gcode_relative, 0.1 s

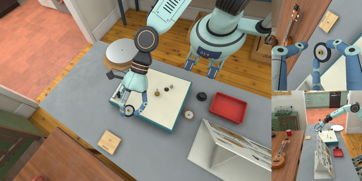R 678 -181 177, 75 2 -66, -66 -2 -75, 49, tips 0 -31 147, 29 16 147, -29 15 147. Base. Camera 767 -16 625, -34 -35 -87, -51 85 -15

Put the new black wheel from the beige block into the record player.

G91 G1 X-18.9 Y7.5 Z-0.6 A0.0 B0.0 C0.6 S34.0
M100 (index) -1.1 0.0 -0.4
